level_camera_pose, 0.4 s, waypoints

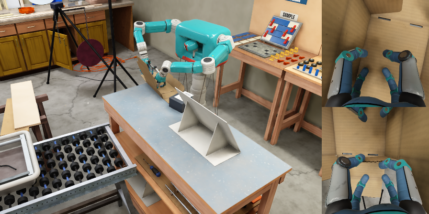R -101 1005 2063, 21 95 -23, -93 27 27, 53, tips 0 -37 125, 18 0 120, 0 30 123, -30 0 123. L -27 1042 1948, -32 87 38, 16 -34 93, 47, tips 0 30 123, 30 0 123, 0 -31 123, -31 0 123. Base. Camera 1067, 0 54 84, 100 0 0
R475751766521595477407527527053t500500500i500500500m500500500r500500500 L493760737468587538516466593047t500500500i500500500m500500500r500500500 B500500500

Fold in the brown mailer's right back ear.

R471751777518594471406525524033t500513497i497500500m500488497r512500497 L494765737469587539516465592072m500475502r476500503
